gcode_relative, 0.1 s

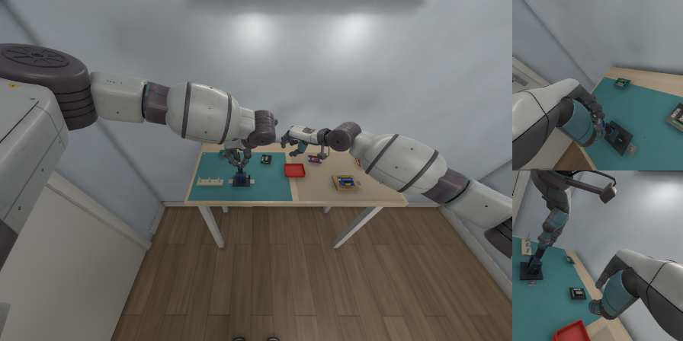R 774 -146 928, 27 26 -93, 65 66 38, 16, tips 21 32 153, 23 83 154, 9 54 93. L 702 70 917, 0 -1 -100, -48 -88 1, 14, tips 21 -39 153, 34 -73 154, 8 -74 155. Base. Head 0 49. Camera 191 0 1444, 66 0 -75, 0 -100 0

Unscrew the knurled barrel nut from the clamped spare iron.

T1 G91 G1 X0.0 Y0.0 Z0.0 A0.0 B0.0 C0.0 S16.1
T2 G91 G1 X-0.3 Y0.4 Z-0.1 A0.1 B0.1 C11.5 S0.0
